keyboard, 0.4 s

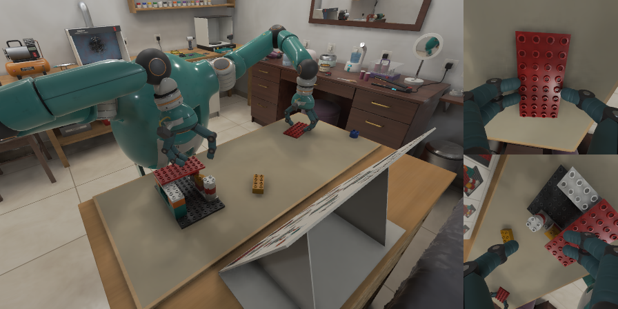R -98 345 498, 29 96 -5, -94 29 17, 61, tips 0 -40 139, 12 39 140, -12 39 140. L 270 463 884, 0 100 0, -75 0 66, 53, tips 0 35 133, 12 -34 134, -12 -35 134. Base. Camera 1334, -1 56 83, 100 2 0

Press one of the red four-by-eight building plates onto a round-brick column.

R> z65 thumb 0 -30 6 index 0 32 6 middle 0 32 6
